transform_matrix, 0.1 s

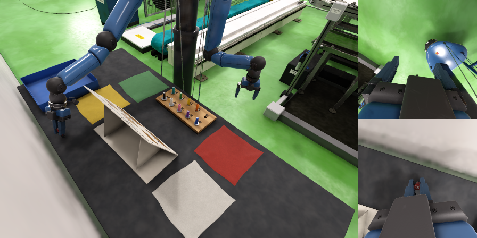R 742 -453 48, 45 -6 -89, -12 -99 1, 16. L 250 440 32, 0 0 -100, 0 -100 0, 94. Base. Camera 1181 192 786, -65 -11 -75, -20 98 3
right matrix: 0.883 -0.118 0.454 0.742 -0.102 -0.993 -0.060 -0.453 0.458 0.006 -0.889 0.048; gripper: 0.016
left matrix: 1.000 0.000 0.001 0.250 0.000 -1.000 -0.001 0.440 0.001 0.001 -1.000 0.032; gripper: 0.094
base: 0.000 0.000 0.000

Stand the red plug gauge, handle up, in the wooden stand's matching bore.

right matrix: 0.883 -0.118 0.455 0.742 -0.102 -0.993 -0.060 -0.453 0.459 0.007 -0.889 0.047; gripper: 0.000
